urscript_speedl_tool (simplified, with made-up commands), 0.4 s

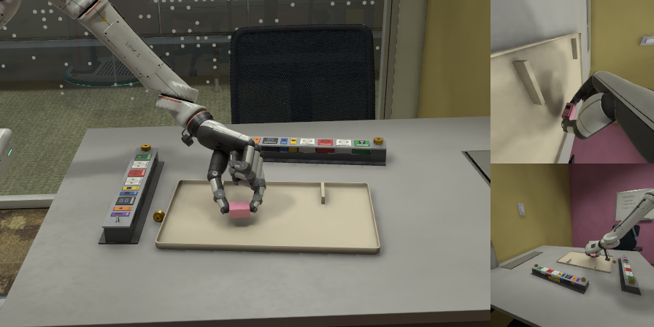R -26 696 1322, 3 67 -74, 100 0 4, 22, tips 21 35 176, 21 95 178, 10 63 90, -14 59 81, -31 59 73. Base. Camera 741, -1 41 91, 100 2 0

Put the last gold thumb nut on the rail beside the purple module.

speedl(in_tool([-0.061, 0.051, -0.021, 0.30, 0.41, 0.34]), a=5)
rq_move(240)
set_thumb([0.000, 0.000, 0.000])
set_index([0.000, 0.000, 0.000])
set_middle([0.000, 0.000, 0.000])
set_ring([0.001, 0.004, -0.003])
set_little([0.000, 0.000, 0.000])
set_base([0.000, 0.000, 0.000])
